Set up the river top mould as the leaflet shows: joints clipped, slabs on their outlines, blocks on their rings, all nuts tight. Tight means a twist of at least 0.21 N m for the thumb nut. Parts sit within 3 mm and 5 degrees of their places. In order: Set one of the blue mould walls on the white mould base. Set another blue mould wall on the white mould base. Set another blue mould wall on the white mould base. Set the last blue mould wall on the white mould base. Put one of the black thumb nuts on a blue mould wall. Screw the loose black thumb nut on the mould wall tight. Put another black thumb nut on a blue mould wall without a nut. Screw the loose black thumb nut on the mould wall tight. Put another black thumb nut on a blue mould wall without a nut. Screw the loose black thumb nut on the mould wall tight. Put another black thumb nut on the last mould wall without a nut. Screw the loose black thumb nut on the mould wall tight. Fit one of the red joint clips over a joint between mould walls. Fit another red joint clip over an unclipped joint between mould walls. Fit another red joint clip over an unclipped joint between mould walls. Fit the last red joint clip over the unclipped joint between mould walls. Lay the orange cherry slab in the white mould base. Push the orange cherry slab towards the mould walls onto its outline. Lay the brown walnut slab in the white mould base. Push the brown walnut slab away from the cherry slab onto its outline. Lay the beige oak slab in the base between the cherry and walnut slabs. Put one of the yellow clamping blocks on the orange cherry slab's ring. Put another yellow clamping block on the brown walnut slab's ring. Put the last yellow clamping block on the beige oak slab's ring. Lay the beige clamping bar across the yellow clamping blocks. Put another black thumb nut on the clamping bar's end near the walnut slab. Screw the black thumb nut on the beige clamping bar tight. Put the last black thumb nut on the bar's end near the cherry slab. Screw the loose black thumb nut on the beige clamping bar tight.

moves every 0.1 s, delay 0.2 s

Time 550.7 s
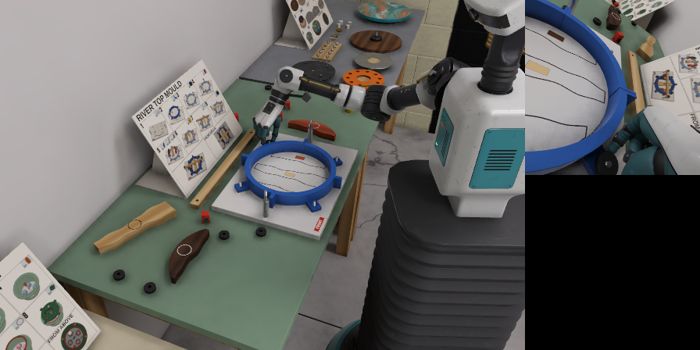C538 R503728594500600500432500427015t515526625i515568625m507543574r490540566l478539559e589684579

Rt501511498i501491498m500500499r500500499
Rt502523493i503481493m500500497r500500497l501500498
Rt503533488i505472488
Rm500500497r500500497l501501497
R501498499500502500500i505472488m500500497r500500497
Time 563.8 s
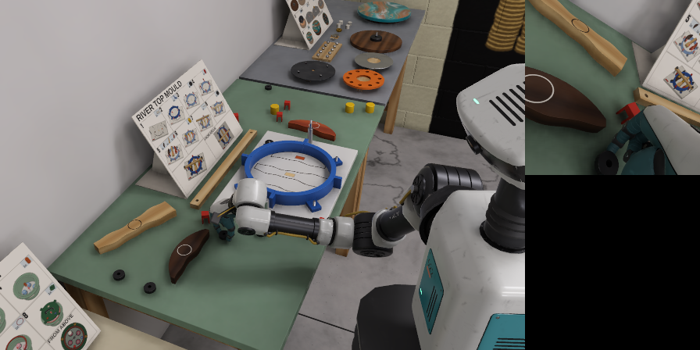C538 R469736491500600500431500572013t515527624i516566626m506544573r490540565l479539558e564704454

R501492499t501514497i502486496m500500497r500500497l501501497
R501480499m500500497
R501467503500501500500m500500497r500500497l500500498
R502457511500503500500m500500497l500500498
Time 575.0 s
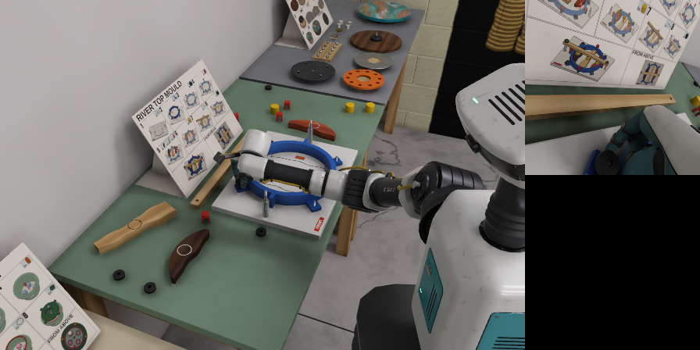C538 R480727538500600500463500593013t514527625i516566626m506545569r490541562l478540556e559686473

Rt502496499i499504499
Rt497498499i504502499
Rt489501500i510499500
Rt483506500i515495500
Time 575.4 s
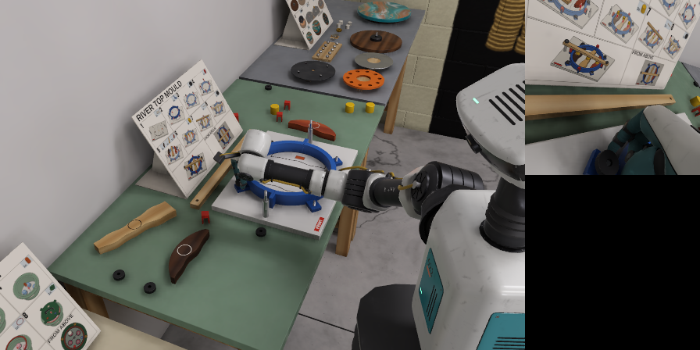C538 R480727538500600500463500593019t514523624i517570625m506545569r490541562l478540556e559686473

Rt485508500i514492500
Rt493509500i507491500
Rt503511500i499490499
Rt509513499i493487497
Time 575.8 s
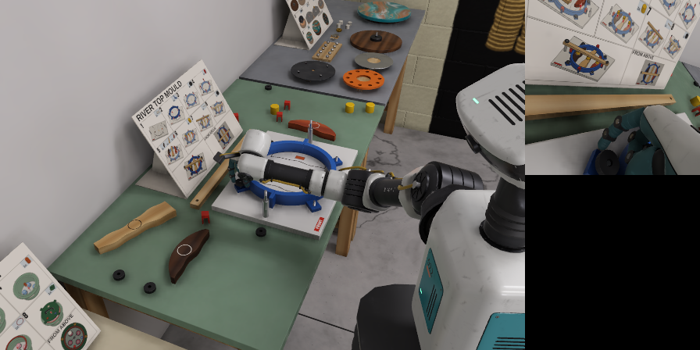C538 R480727538500600500463500593008t498530624i533562626m506545569r490541562l478540556e559686473

Rt512509500i493490497
Rt511508499
Rt511507499i493491497
Rt512508498i493491496
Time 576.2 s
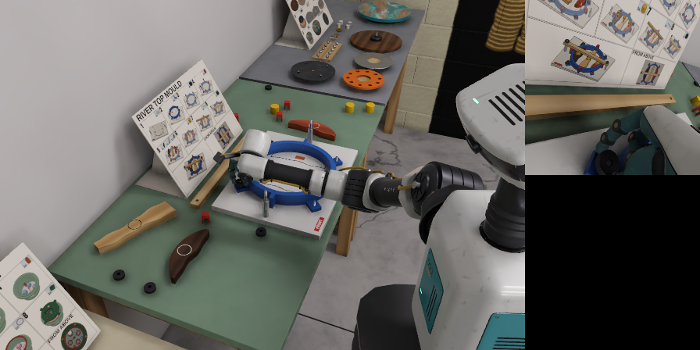C538 R480727538500600500463500593004t501533625i530560626m506545569r490541562l478540556e559686473

Rt512509497i492491495
Rt513510497i493490496
Rt512511496i493489496
Rt511513496i494488496
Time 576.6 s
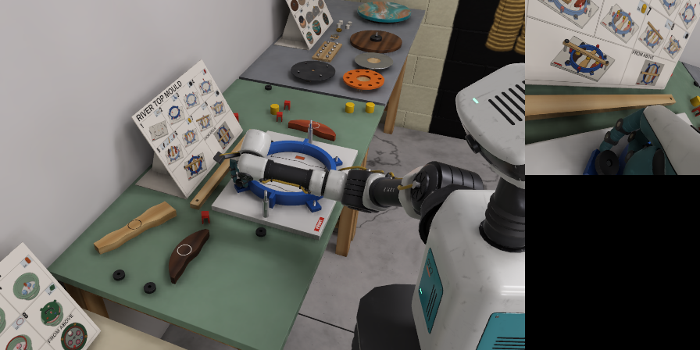C538 R480727538500600500463500593011t509529625i523564626m506545569r490541562l478540556e559686473

Rt509513496i495487496
Rt504500500i496500500
Rt502498500i498502500
Rt501496500i499504500
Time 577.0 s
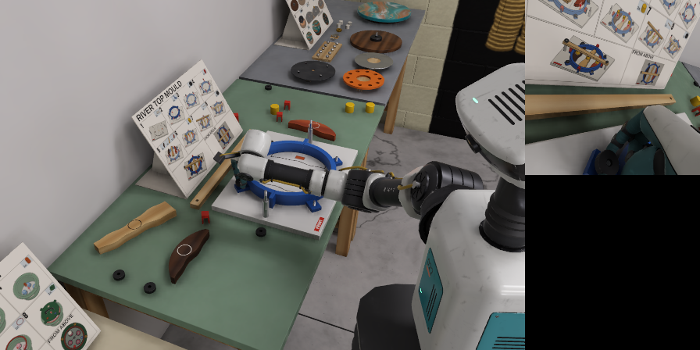C538 R480727538500600500463500593013t516527625i515566626m506545569r490541562l478540556e559686473

R501498499t499497499i502503499
Rt492499499i508501499
Rt485503500i514497500
Rt483507500i515493500
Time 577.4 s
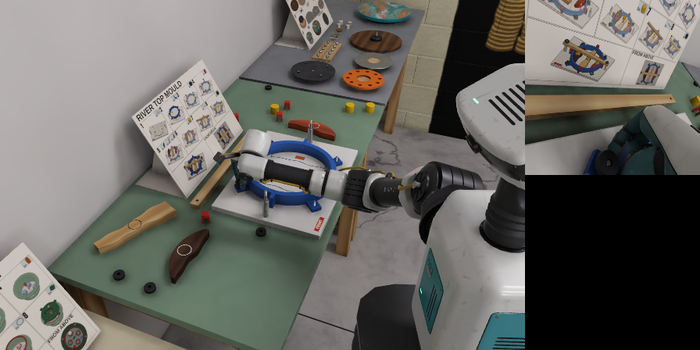C538 R480727538500600500463500593018t512524624i520569625m506545569r490541562l478540556e559686473

Rt489509500i510492500
Rt499510500i502490499
Rt507512499i495488498
Rt510512499i492487497
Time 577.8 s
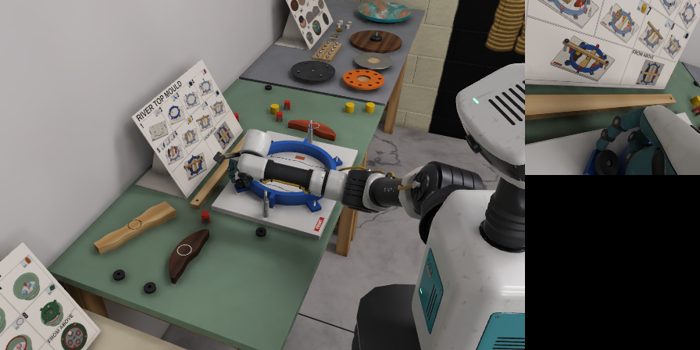C538 R480727538500600500463500593005t499532624i532561625m506545569r490541562l478540556e559686473

Rt511507499i494491497
Ri494492497
Rt512507498i494492496
Rt512507498i493492496
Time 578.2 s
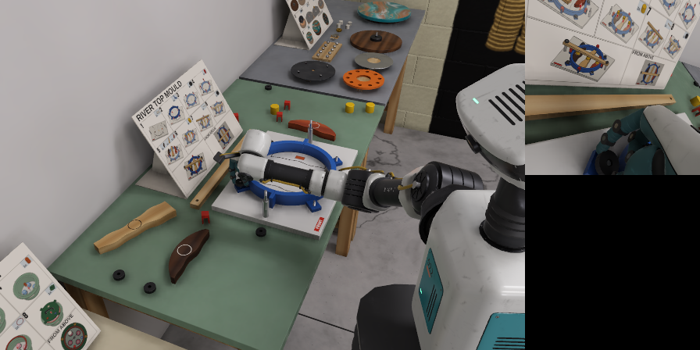C538 R480727538500600500463500593003t502534624i529559626m506545569r490541562l478540556e559686474

Rt512508497i492491496
Rt512510497i492490496
Rt512511496i493489496
Rt511513496i495488496
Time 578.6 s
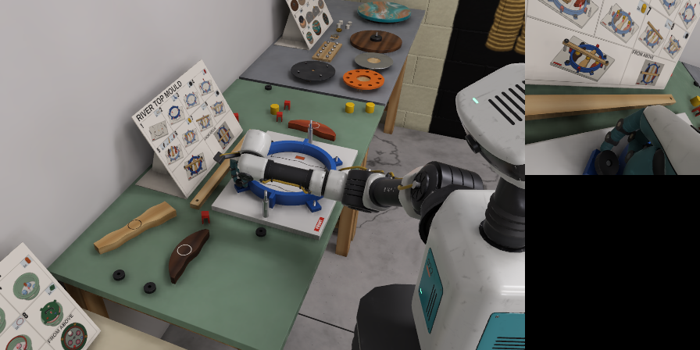C538 R480727538500600500463500593010t508529624i522564626m506545569r490541562l478540556e559686473

hold
Rt504499500i498501500
Rt502496500i499504500
Rt501496500i500504500
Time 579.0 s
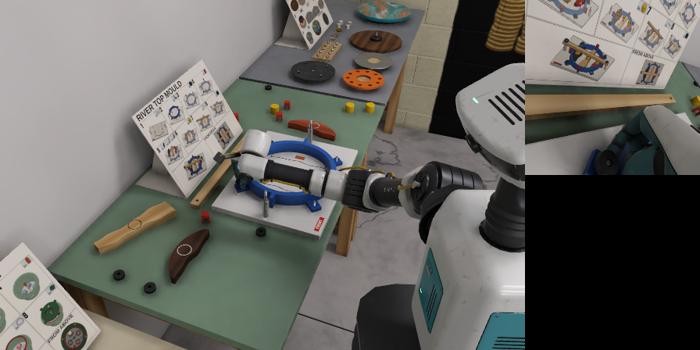C538 R480727538500600500463500593013t516527624i515566626m506545569r490541562l478540556e559686473

Rt495498500i505503500
Rt487501500i512499500
Rt483506500i516494500
Rt485508500i513492500
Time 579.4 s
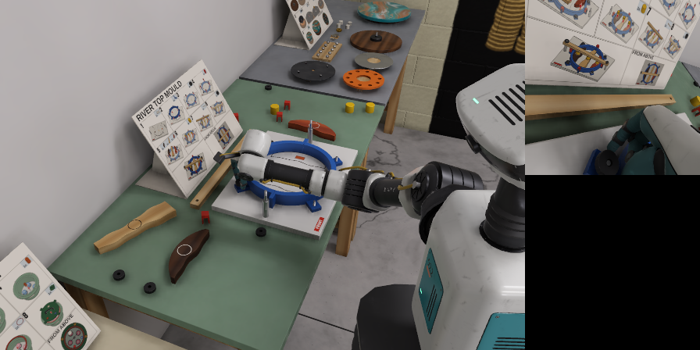C538 R480727538500600500463500593017t508524625i524569626m506545569r490541562l478540556e559686473

Rt495510499i505491499
Rt505512499i497489498
Rt510513498i492487496
Rt511508499i493490497
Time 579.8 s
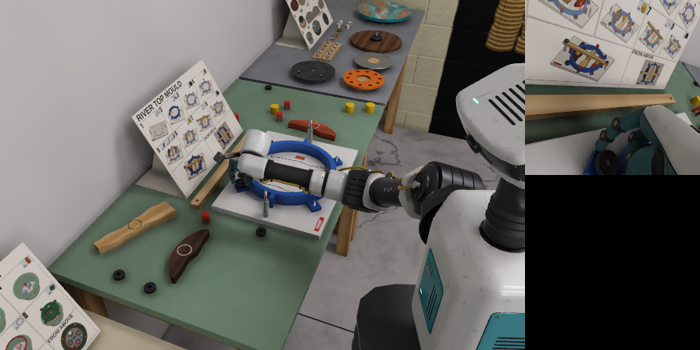C538 R480727538500600500463500593003t500534624i532560625m506545569r490541562l478540556e559686473

hold
Rt511507499i493491497
Rt512507498i493491496
Rt513508498i492491496
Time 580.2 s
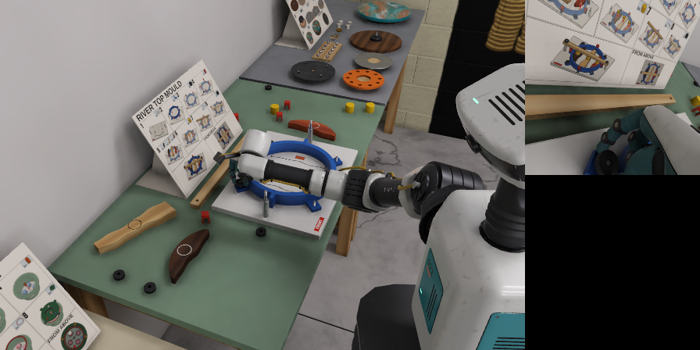C538 R480727538500600500463500593005t502533624i528561626m506545569r490541562l478540556e559686473

Rt514509497i493490496
Rt514511497i493489496
Ri494488496
Rt511514496
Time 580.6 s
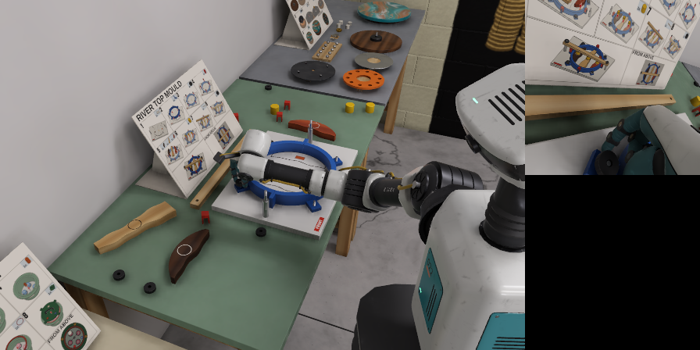C538 R480727538500600500463500593012t509528625i521565626m506545569r490541562l478540556e559686473

Rt505501499i496500499
Rt503498499i498503499
Rt502496500i499504500
Rt498498500i503503500
